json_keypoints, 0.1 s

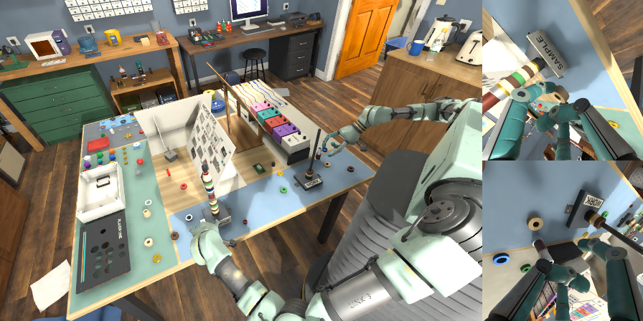R 424 -266 105, 43 48 -76, 47 60 65, 51, tips 0 29 102, 31 18 147, -31 18 147. L 604 392 81, 56 -34 -75, -63 41 -66, 35, tips 0 -29 103, 19 -10 147, -24 -11 148. Base. Camera 198 604 857, 49 -52 -70, -76 -64 -5
{"right": {"points": [372.5, -323.5, 196.9, 407.5, -286.8, 82.6, 440.8, -244.3, 128.2], "thumb": [0.0, 28.7, 102.0], "index": [30.6, 17.9, 146.8], "middle": [-31.2, 17.6, 147.0]}, "left": {"points": [537.0, 433.5, 172.0, 586.6, 403.4, 63.4, 621.4, 380.8, 99.5], "thumb": [0.0, -28.5, 102.7], "index": [18.9, -10.0, 147.2], "middle": [-24.3, -10.7, 148.2]}, "base": [0.0, 0.0, 0.000]}

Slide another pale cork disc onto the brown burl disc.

{"right": {"points": [395.3, -381.8, 208.6, 429.5, -344.3, 94.2, 463.2, -302.0, 140.2], "thumb": [0.0, 28.7, 101.9], "index": [31.2, 18.1, 146.7], "middle": [-31.1, 17.2, 146.8]}, "left": {"points": [521.2, 385.1, 208.4, 573.0, 347.6, 104.9, 597.4, 329.8, 131.4], "thumb": [0.0, -28.6, 102.6], "index": [9.4, -8.7, 143.9], "middle": [-16.5, -9.8, 146.1]}, "base": [0.0, 0.1, 0.000]}
